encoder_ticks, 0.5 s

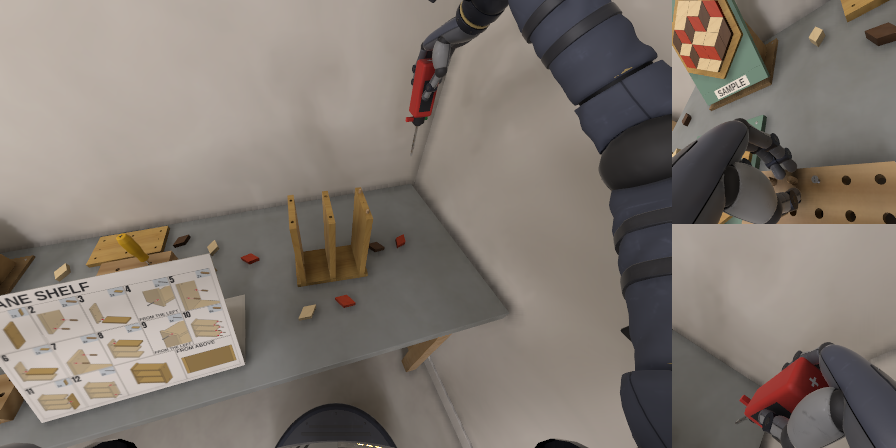R joints 101 28 -65 59 73 -84 15, 702 -198 483, 0 0 -100, 97 25 0, 34, tips 25 29 122, 23 79 125, 4 78 125, -12 65 120, -27 73 109. L joints 107 108 -143 58 128 -21 -30, 220 817 54, 0 0 -100, -76 -64 0, 16, tips 15 -32 124, 24 -62 125, 6 -62 125, -10 -41 66, -21 -39 60. Torso joints 779. Base. Head 0 47. Camera 131 0 670, 68 0 -73, 0 -100 0
3195,2364,1303,2720,2874,1088,2218,34,25,29,122,23,79,125,4,78,125,-12,65,120,-27,73,109,3262,3278,421,2711,3503,1808,1709,16,15,-32,124,24,-62,125,6,-62,125,-10,-41,66,-21,-39,60,779,0,0,2048,2048,2583

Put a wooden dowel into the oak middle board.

3196,2364,1304,2721,2874,1087,2219,19,26,75,94,20,42,114,5,66,122,-12,65,120,-27,73,109,3263,3279,421,2710,3503,1808,1708,0,15,-40,124,24,-53,126,6,-52,125,-10,-41,66,-21,-39,59,779,0,0,2048,2047,2583
